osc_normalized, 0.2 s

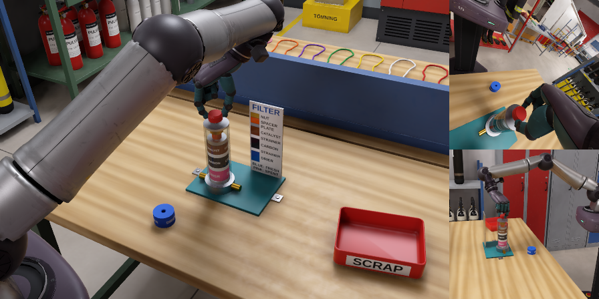R 603 113 216, 0 0 -100, -76 65 0, 14, tips 16 26 124, 16 65 125, 6 45 63, -10 42 56, -22 42 51. Base. Camera -23 -532 762, 58 57 -59, 68 -73 -5

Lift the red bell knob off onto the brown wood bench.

[0.000, 0.000, 0.000, 0.000, 0.000, 0.000, 0.99, -0.011, 0.004, 0.000, 0.000, 0.000, 0.000, 0.000, 0.000, 0.000, 0.000, 0.000, 0.000, 0.000, 0.000, 0.000, 0.000, 0.000, 0.000]
